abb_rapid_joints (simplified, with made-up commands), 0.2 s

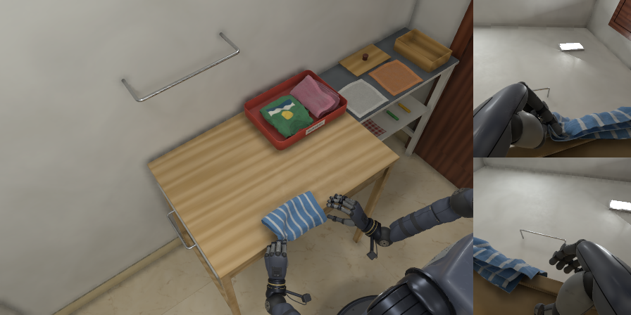R joints 29 17 -95 56 -112 -80 164, 487 4 809, 79 59 -14, 17 1 99, 64, tips 15 7 124, 21 87 125, 4 87 125, -13 87 122, -28 89 109. L joints -1 19 -9 58 -12 76 39, 483 216 832, 76 -64 -9, -13 0 -99, 0, tips 3 -54 117, 20 -35 116, 7 -46 63, -10 -43 56, -22 -42 51. Torso joints 748. Base. Camera 43 551 2099, 53 -24 -81, -51 -86 -8
T_ROB_R: MoveAbsJ [28.7,17.2,-95.4,56.4,-111.7,-79.8,164.5], v10, fine, tool0;
T_ROB_R: g_MoveTo 64.3;
T_ROB_R: Set_thumb [14.6,7.5,124.0];
T_ROB_R: Set_index [20.9,86.7,125.0];
T_ROB_R: Set_middle [3.7,86.9,125.2];
T_ROB_R: Set_ring [-12.8,87.4,122.1];
T_ROB_R: Set_little [-27.9,89.3,109.2];
T_ROB_L: MoveAbsJ [-0.8,18.9,-8.8,57.7,-12.0,75.6,39.0], v10, fine, tool0;
T_ROB_L: g_MoveTo 0.0;
T_ROB_L: Set_thumb [2.7,-53.6,116.5];
T_ROB_L: Set_index [19.9,-35.0,116.3];
T_ROB_L: Set_middle [6.6,-45.8,62.6];
T_ROB_L: Set_ring [-10.1,-42.8,55.8];
T_ROB_L: Set_little [-22.0,-41.9,50.9];
Set_torso [747.6];
Set_base [0.0,0.0,0.0];

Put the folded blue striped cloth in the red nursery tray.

T_ROB_R: MoveAbsJ [28.5,15.5,-95.4,54.5,-111.8,-79.8,164.6], v50, fine, tool0;
T_ROB_R: g_MoveTo 70.6;
T_ROB_R: Set_thumb [14.6,4.1,124.0];
T_ROB_R: Set_index [20.9,90.0,125.0];
T_ROB_R: Set_middle [3.7,90.2,125.2];
T_ROB_R: Set_ring [-12.8,90.7,122.1];
T_ROB_R: Set_little [-27.7,91.0,108.4];
T_ROB_L: Set_thumb [19.6,-77.9,102.5];
T_ROB_L: Set_index [23.7,-19.1,103.9];
T_ROB_L: Set_middle [6.6,-44.7,63.2];
T_ROB_L: Set_ring [-10.3,-43.0,55.4];
T_ROB_L: Set_little [-21.6,-41.9,50.9];
